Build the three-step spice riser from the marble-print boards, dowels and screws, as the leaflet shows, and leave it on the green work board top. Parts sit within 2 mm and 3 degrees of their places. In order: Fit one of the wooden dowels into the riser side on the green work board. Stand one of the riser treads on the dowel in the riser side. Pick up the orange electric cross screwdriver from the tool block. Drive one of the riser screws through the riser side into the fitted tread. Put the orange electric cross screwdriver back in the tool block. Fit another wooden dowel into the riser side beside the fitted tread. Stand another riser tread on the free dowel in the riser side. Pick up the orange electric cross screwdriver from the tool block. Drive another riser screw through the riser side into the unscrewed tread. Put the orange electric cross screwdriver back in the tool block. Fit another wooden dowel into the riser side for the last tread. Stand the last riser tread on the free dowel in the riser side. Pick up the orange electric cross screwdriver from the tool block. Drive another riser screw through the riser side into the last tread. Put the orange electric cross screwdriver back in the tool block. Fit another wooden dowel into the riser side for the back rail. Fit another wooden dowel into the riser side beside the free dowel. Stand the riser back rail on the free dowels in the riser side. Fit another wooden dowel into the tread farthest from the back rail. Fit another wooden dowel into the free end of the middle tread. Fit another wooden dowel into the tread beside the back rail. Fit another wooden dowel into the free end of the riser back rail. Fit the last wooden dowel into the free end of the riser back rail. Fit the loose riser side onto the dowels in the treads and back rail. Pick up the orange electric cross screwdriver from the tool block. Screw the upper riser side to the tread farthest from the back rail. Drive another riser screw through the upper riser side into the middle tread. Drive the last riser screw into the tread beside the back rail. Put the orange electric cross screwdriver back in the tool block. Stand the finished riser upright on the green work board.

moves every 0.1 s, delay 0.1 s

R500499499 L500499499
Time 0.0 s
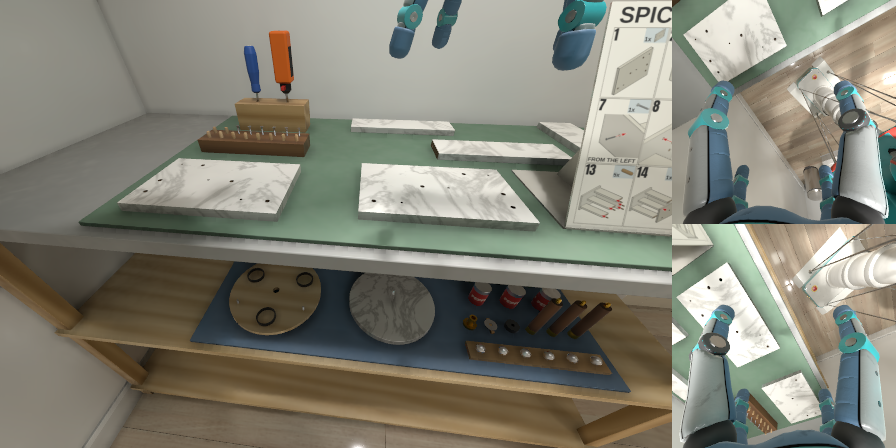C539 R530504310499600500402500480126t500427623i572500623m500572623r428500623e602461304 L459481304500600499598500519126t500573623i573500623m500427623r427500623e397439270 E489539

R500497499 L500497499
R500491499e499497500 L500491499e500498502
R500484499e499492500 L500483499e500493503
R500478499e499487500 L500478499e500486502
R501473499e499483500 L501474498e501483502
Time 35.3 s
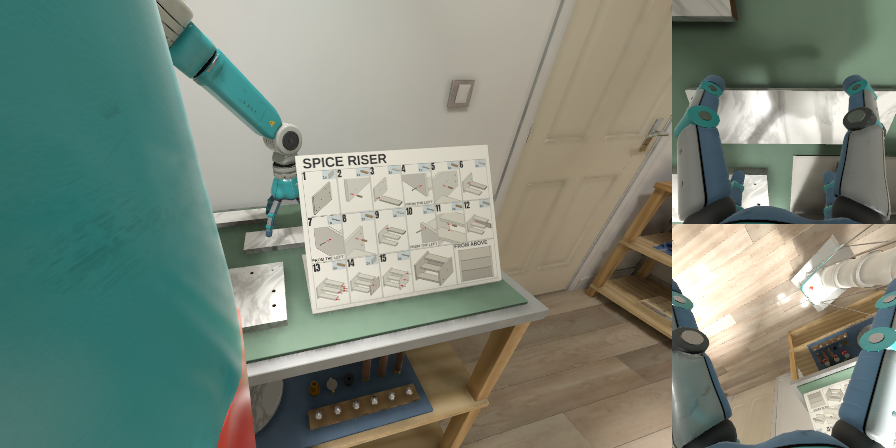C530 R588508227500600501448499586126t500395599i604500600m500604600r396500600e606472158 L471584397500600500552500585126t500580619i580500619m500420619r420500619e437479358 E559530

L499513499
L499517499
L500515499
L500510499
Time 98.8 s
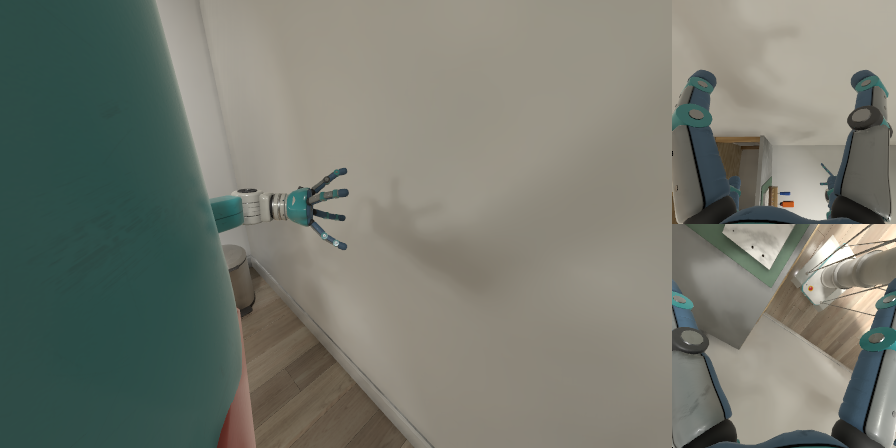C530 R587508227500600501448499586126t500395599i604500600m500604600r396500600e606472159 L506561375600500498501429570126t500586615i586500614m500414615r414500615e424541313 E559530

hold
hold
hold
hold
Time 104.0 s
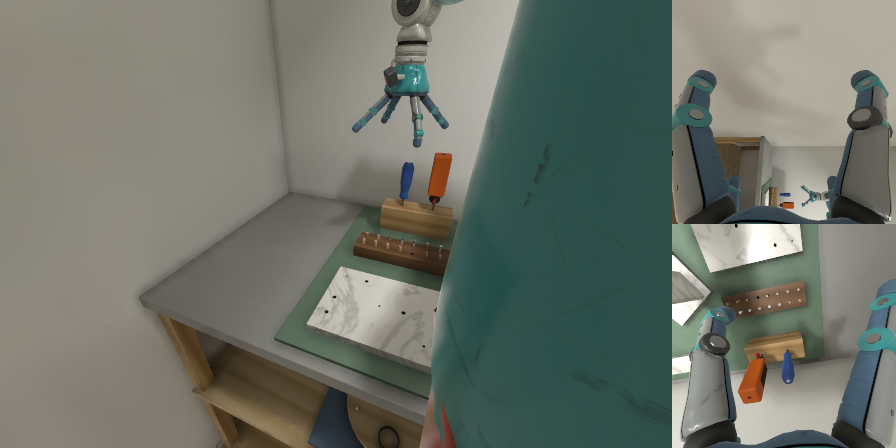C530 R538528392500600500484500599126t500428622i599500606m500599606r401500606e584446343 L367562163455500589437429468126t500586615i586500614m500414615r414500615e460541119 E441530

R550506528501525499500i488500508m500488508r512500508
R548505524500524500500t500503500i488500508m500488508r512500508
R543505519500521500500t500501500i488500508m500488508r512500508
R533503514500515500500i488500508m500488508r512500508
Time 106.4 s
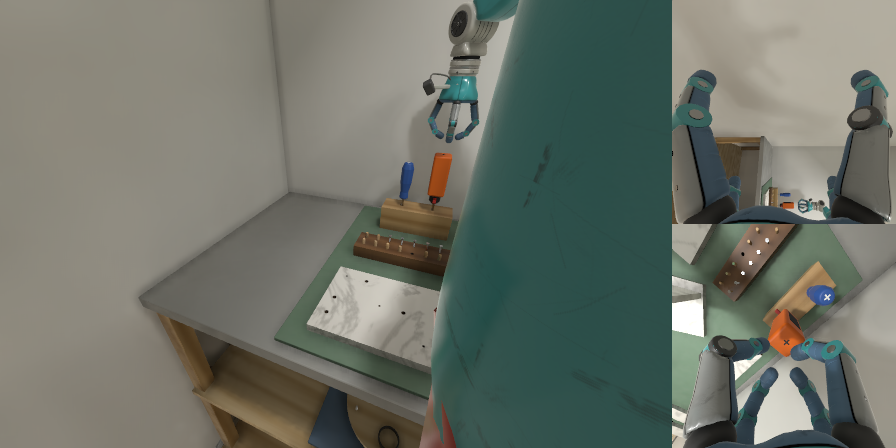C530 R569532408500600500538500593043t500468621i524500620m500524620r476500620e585447344 L367562163455500589437429468126t500586615i586500614m500414615r414500615e460541119 E441530

R499516501i506500501
R499522501
R499525501
R500528501
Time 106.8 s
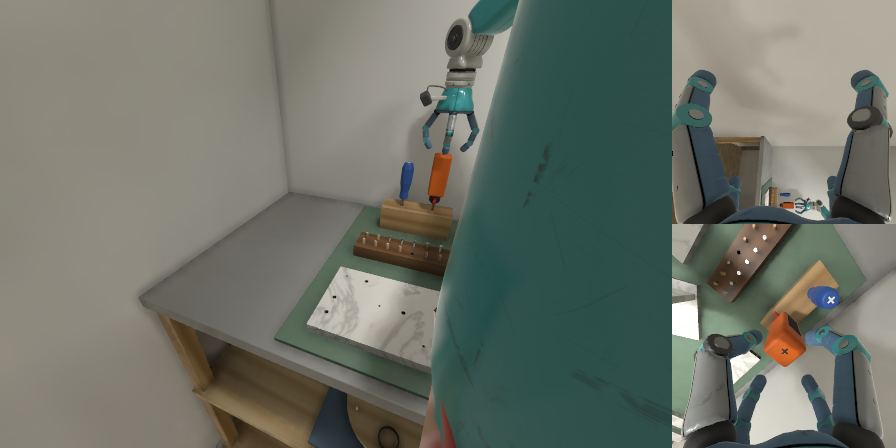C530 R569539408500600500537500593065t500461623i539500623m500539623r461500623e584451346 L367562163455500589437429468126t500586615i586500614m500414615r414500615e460541119 E441530

R500531500
R500532500
R500528500
R500521500
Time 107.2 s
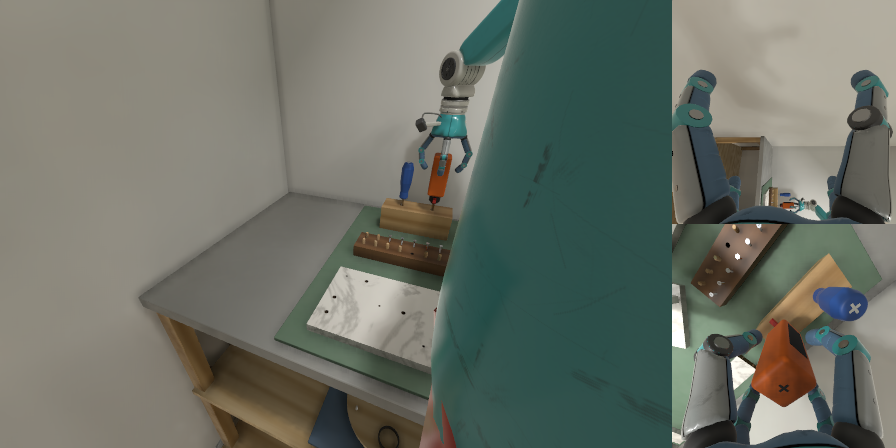C530 R568553409500600500538500593065t500461623i539500623m500539623r461500623e582459349 L367562163455500589437429468126t500586615i586500614m500414615r414500615e460541119 E441530

R501514500
R501508500
hold
hold
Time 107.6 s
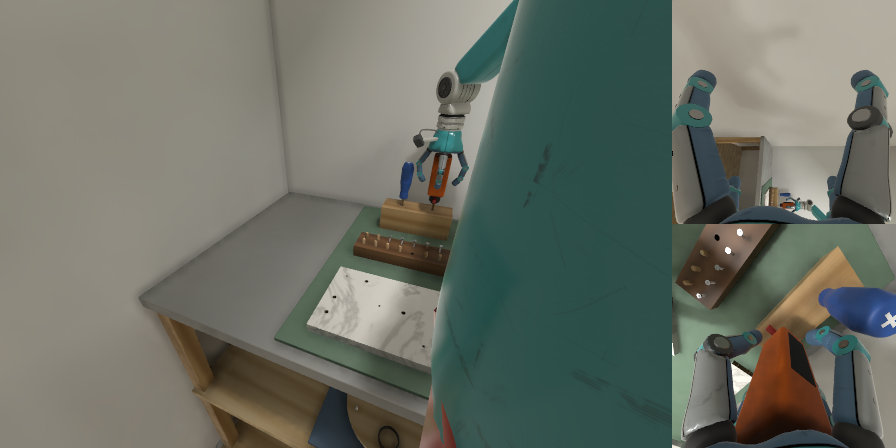C530 R569560409500600500538500593065t500461623i539500623m500539623r461500623e581464351 L367562163455500589437429468126t500586615i586500614m500414615r414500615e460541119 E441530

hold
R500500499
R500502500
R500504500
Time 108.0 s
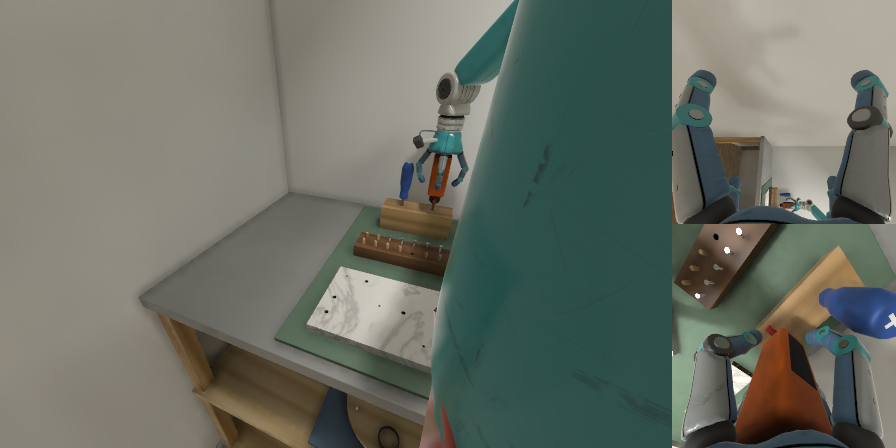C530 R568560409500600500537500593065t500461623i539500623m500539623r461500623e581464351 L367562163455500589437429468126t500586615i586500614m500414615r414500615e460541119 E441530

R500505500
R500505500
R500499500 B500500500
hold
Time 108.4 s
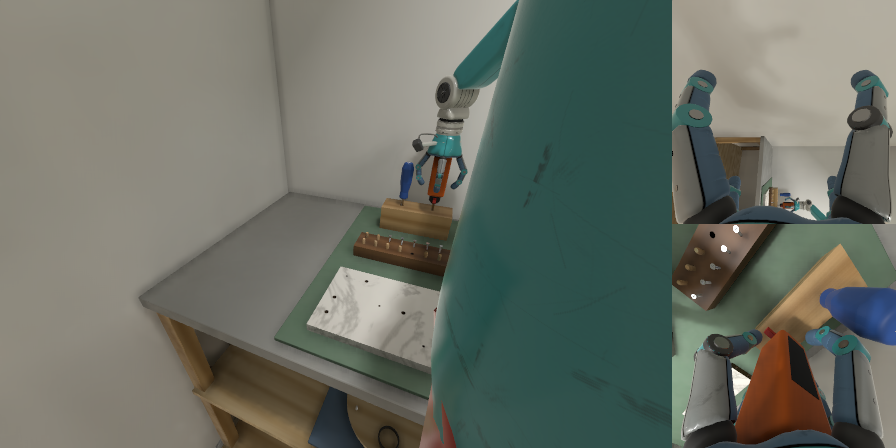C530 R568562409500600500538499593065t500461623i539500623m500539623r461500623e581465351 L367562163455500589437429468126t500586615i586500614m500414615r414500615e460541119 E441530

hold
hold
hold
hold
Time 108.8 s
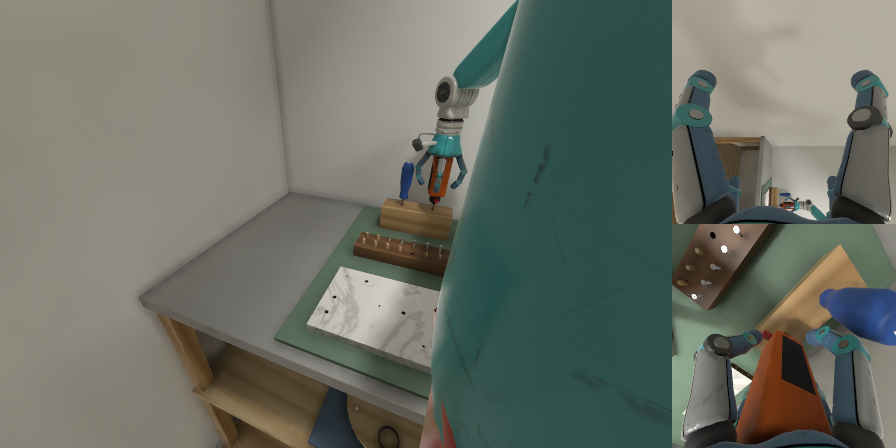C530 R568562409500600500537500593065t500461623i539500623m500539623r461500623e581465351 L367562163455500589437429468126t500586615i586500614m500414615r414500615e460541119 E441530

hold
R501499499t500505500i495500500m500495500r505500500
hold
Rt500505500i495500500
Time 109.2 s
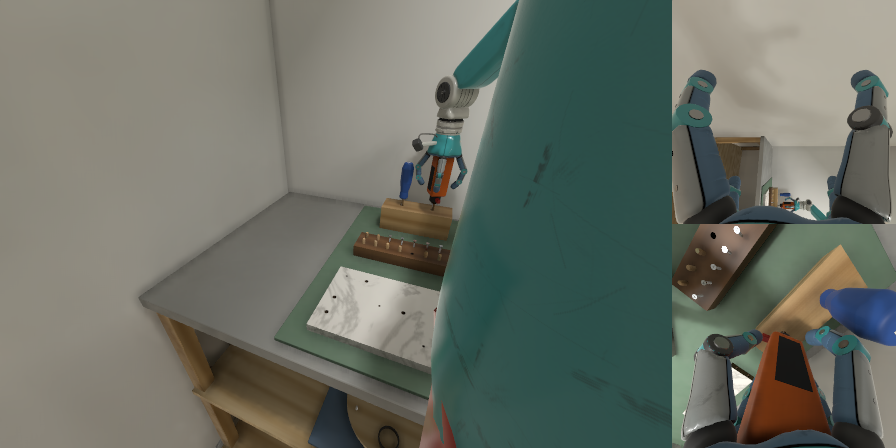C530 R568562409500600500537500593064t500461623i539500623m500539623r461500623e581465351 L367562163455500589437429468126t500586615i586500614m500414615r414500615e460541119 E441530

Rt500505500i495500500m500495500r505500500
R500499500t500505500i495500500m500495500r504500500
Rt500505500i495500500r505500500
Rt500505500i495500500m500496500r504500500
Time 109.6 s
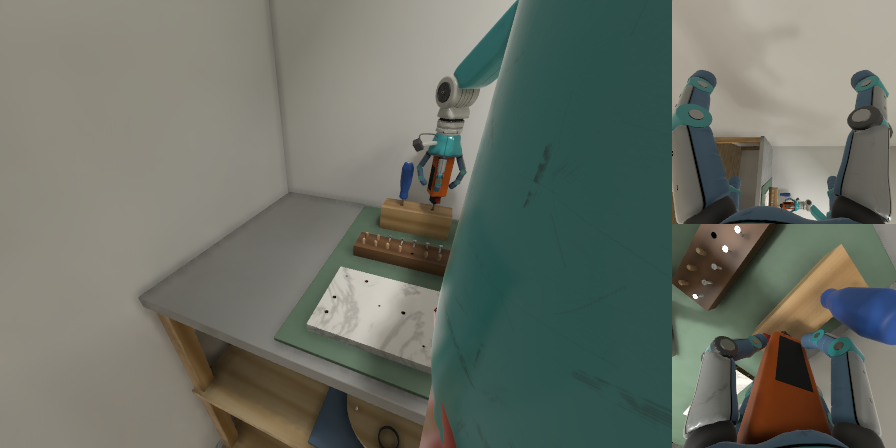C530 R568562408500600500537500593051t500468623i533500623m500533623r467500623e581465351 L367562163455500589437429468126t500586615i586500614m500414615r414500615e460541119 E441530

Rt500505500i495500500m500496500r504500500
Rt500500499i495500500m500496500r504500500
Rt500499500i495500500m500496500r499500500
Rt500505499i494500499m500495499r505500499
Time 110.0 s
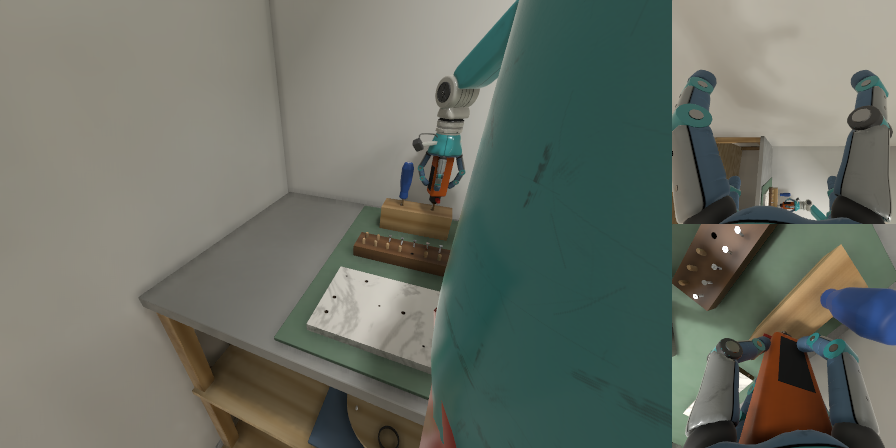C530 R568562408500600500537500593044t500471624i528500623m500529623r471500623e581465351 L367562163455500589437429468126t500586615i586500614m500414615r414500615e460541119 E441530

Rt500523490i471500484m500472486r529500486
Rt500536478i456500465m500456467r545500467
Rt500539470i452500453m500452455r549500455
R500497500t500538471m500453456r548500456
